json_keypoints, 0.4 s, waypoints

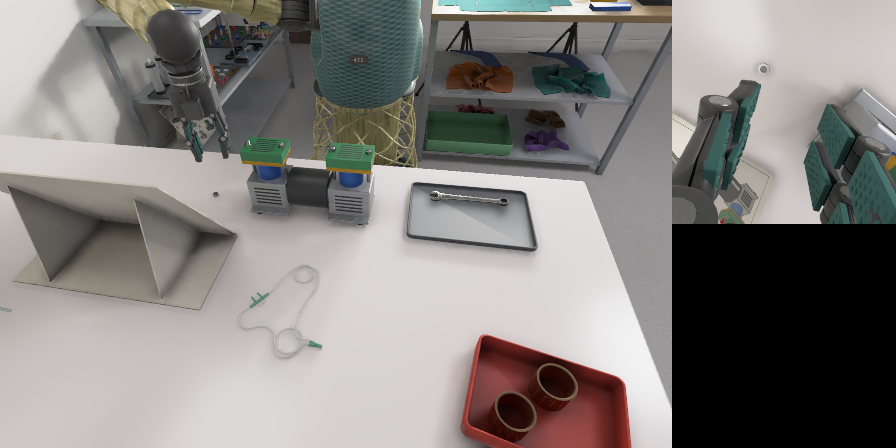R 738 -277 143, 0 0 -100, -28 96 0, 45. Base. Camera 1403 111 603, -69 -13 -71, -13 99 -5
{"arm": {"points": [737.3, -277.1, 263.3, 746.9, -308.1, 143.3, 728.5, -245.6, 143.4]}, "base": [0.0, 0.0, 0.000]}

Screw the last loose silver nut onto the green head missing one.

{"arm": {"points": [735.4, -303.1, 189.5, 764.2, -320.1, 69.7, 708.6, -286.0, 69.3]}}
